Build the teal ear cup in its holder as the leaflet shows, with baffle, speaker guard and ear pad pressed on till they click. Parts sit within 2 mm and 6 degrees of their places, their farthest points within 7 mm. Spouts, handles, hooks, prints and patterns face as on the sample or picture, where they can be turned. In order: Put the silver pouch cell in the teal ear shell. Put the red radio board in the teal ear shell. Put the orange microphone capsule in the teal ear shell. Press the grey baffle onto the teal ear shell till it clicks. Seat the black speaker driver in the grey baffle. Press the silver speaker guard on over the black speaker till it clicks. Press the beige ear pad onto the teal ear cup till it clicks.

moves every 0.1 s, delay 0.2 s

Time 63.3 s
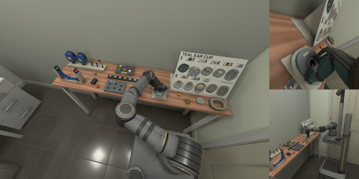C557 R548674361501600501600499495026t514515590i513569590m505538552e489611290

hold
R502510500
R502505500
R502499500
R501495500
R501494500
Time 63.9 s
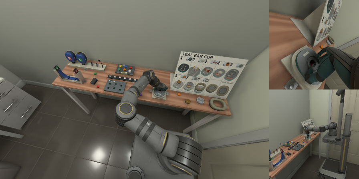C557 R548674361500600501600500495026t514515590i513569590m505538552e489610290

hold
hold
hold
Rt500513497
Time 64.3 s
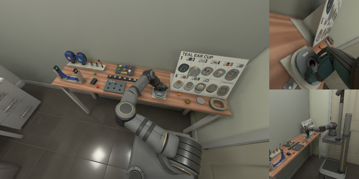C556 R549670363500600500600500496026t514514591i513568591m505538552e490607291

hold
hold
hold
hold
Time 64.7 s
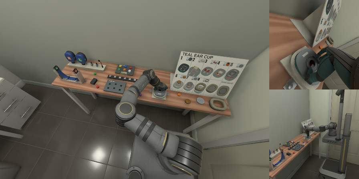C556 R547666361500600500600500495026t514514591i513568591m505538552e488604290

R501502500
R501504500
R501504500
hold
R501502500
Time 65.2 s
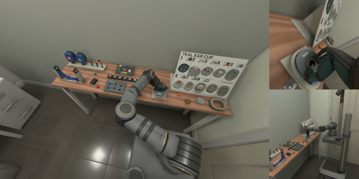C556 R547667361500600500600500495026t514514591i513568591m505538552e488604290

R501502500
hold
hold
Rt501506499i501493499
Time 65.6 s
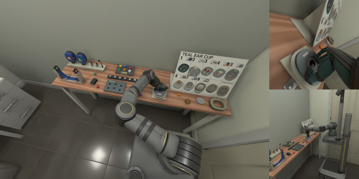C556 R547667361500600500600500495026t513514590i513568591m505538552e488604290

R501501500t500500501i500499500
Rt499499500i500501500
R500500500t498498500i500501501
Rt500498500i500502502
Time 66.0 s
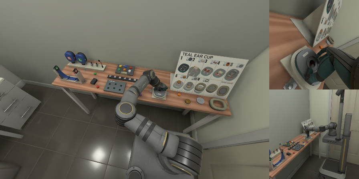C556 R547667361500600500600500495027t514514590i513569591m505538552e488604290

R501499500t500497501i500503503
R501495500t501497502i500503504
R502489499i500503504
R506479498499499501500
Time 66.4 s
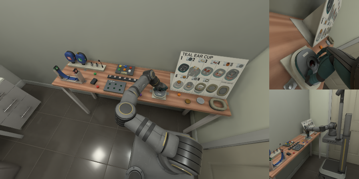C556 R547667361500600500600500495030t513511591i513571593m505538552e488604290

R513471495500497501500t500498501i500499499m500499503e499486497
R525466490500494500500m500500505
R537466484500491500500m500500505
R548473479500489500500t500499500m500500505
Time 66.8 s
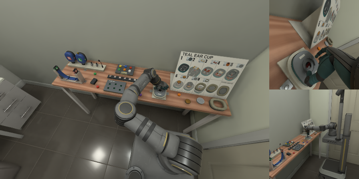C556 R549662360500600500600500496034t513509593i513574596m505537553e488601290

R556482476500488500500m500500505
R560491475500488500500
R562497474500488499500m500500503e518472513
R561503474500488499500
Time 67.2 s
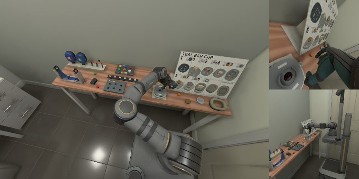C556 R562652355499600500600501507035t513508593i513572594m505537559e489592289

R560507474500488499500
R556512476500489499500
R551514478500490500500
R540514482500492500500
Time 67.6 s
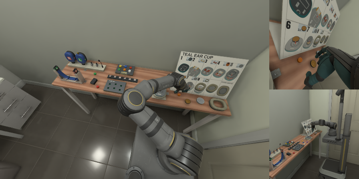C556 R579652347500600500598500519035t513507593i513572594m505537562e497582294

R530511487500494499500
R517506493
hold
R503501499
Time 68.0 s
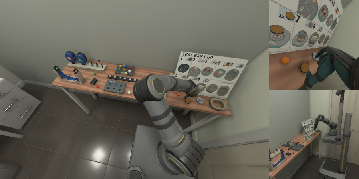C556 R596657340500600500595500531035t513507593i513572594m505537562e512570299

hold
hold
hold
hold
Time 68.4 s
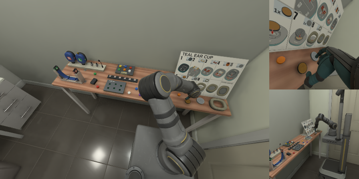C556 R598658339501600500595499532035t513507593i513572594m505537562e515568300

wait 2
R500506500500500501500
R500513500
R500523500e512504510
R501530501e518504512
R501531501e522502512
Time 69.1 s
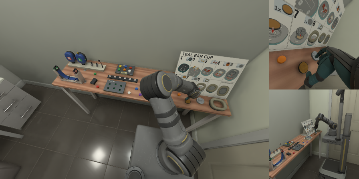C556 R598659339500600500595500532035t513507593i513572594m505537562e516568300

R500527501e525498509
R500520500e524495506
R500514500e521494503
R501508500e515496501
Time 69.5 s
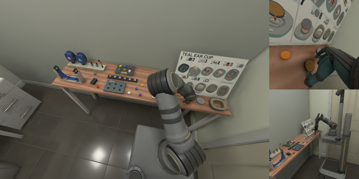C556 R598670339500600500595500532035t513507593i513572594m505537562e522569304

Re508497500
R501501500
hold
hold
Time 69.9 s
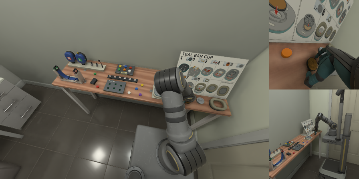C556 R598673339500600500595500532035t513507593i513572594m505537562e528567305

hold
Rt500505498i500495497
hold
Rt500505498
Ri500497499
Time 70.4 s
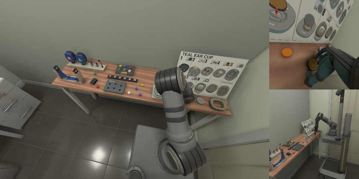C556 R598673339500600500595500532034t513508593i513571594m505537562e528567305

Rt501505500i501495500
Rt501505500
Ri500495500
Ri500495500
Rt499498499i500498499
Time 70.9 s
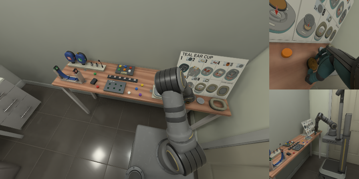C556 R598673339500600500595500532023t514515591i514564592m505537562e528567305

Rt499500499i500497499m500500498
R500497500499500500500t499502499m500500497
R500490500t500504499i500497499e481507499
R496481502499497500500m500500497e477502493
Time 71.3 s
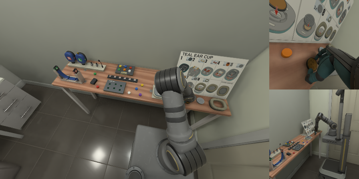C556 R598673339500600500595500532022t514515591i514562591m505537562e528567305

R490472504500493500500t501504499i501495499m500500497e482489484
R482466508500487500500e484480476
R474462511500482500500m500500497
R468463514500478500500
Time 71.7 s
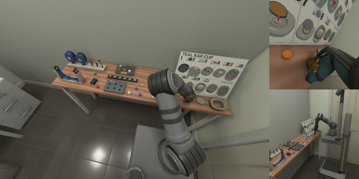C556 R597669340500600499594500533021t513516591i514562591m505537559e522568303

R463467516500477500500
R459474517500476500500
R455483519500476500500
R453490520500476500500
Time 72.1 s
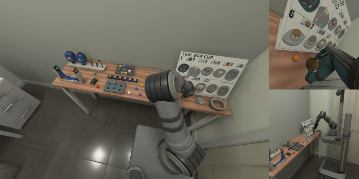C556 R587656344500600500584500554021t514515591i514562592m505537555e518558292

R451496522500475500500
R451499522500475501500
R450503522500475501500
R452506521500476501500
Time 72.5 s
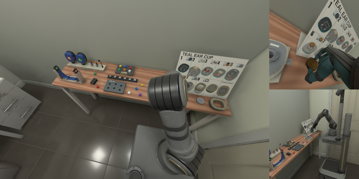C556 R572651350501600500566500575021t514515591i514562592m505537555e520552284

R455510520500478500500
R462510518500481500500
R470509514500485501500
R479506510501489501500
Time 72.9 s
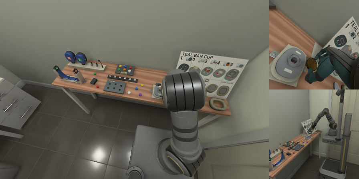C556 R558653357501600499546501589021t514515591i514562592m505537555e527549284

hold
hold
hold
hold
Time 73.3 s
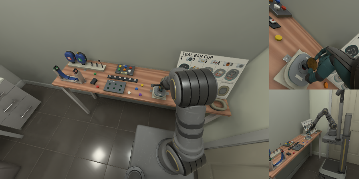C556 R548656361501600500530500595021t514515591i514562592m505537555e533549286

hold
hold
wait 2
R502508500
R503516499
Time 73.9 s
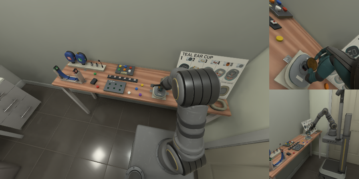C556 R548656361500600500529500596021t514515591i514562592m505537555e534549286

R503520500
R502518500
R501515500
R500512500
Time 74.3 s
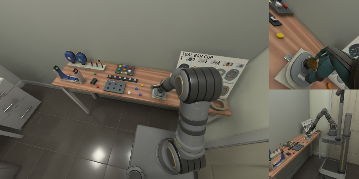C556 R548661361500600500529500596021t514515591i514562592m505537555e538550289

R500511500
R500510500
hold
R501504500
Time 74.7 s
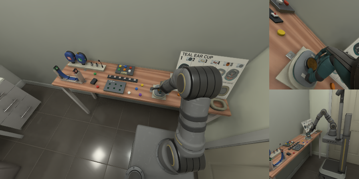C556 R548665361500600500529500596021t514515591i514562592m505537555e540552292

hold
hold
hold
R501500500t499502500i500497500
Rt499500500i500500501
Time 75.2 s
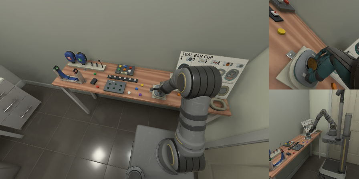C556 R548666361500600500529500596021t514515591i514562591m505537555e541553294

R501499500t500499500i500501500
Rt500498500i500502500
R500498500t500497500i500503500
R500497500t498496500i499505500m500500502
R500496500t499497500m500500504
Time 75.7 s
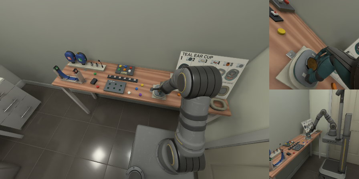C556 R548666361500600500529500596023t514514591i514563592m505537555e541553293

R501496500m500500505
R501496500m500500505
hold
Rm500500502
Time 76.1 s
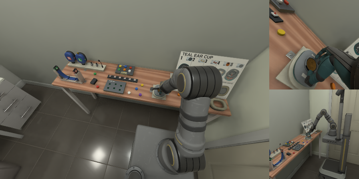C556 R548665361500600500529500596029t513511591i513567592m505537559e540553293

Rm500500501
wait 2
R500493500
R501486500500501500500
R507477498500504500500
